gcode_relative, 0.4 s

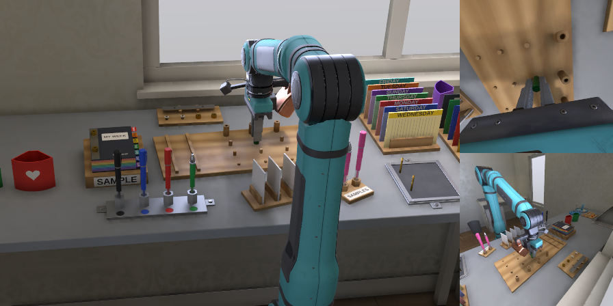R 544 178 39, 0 0 -100, 92 38 0, 14. Camera -1189 -23 1047, 84 13 -52, 17 -98 3

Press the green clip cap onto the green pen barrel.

G91 G1 X-5.3 Y2.2 Z31.8 A0.0 B0.0 C0.0 S0.0
